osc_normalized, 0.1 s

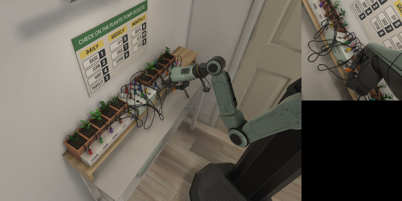R 199 -520 190, -4 -36 -93, 73 -65 21, 0, tips 23 42 129, 25 66 132, 8 54 76, -14 52 68. Base. Camera 733 48 884, -39 -57 -72, -83 56 0

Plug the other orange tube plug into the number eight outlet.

[0.082, -0.007, 0.112, -0.111, 0.060, 0.055, 1.00, 0.000, 0.000, 0.000, 0.000, 0.000, 0.000, 0.000, 0.000, 0.000, 0.000, 0.000, 0.000, 0.000, 0.000, 0.000]
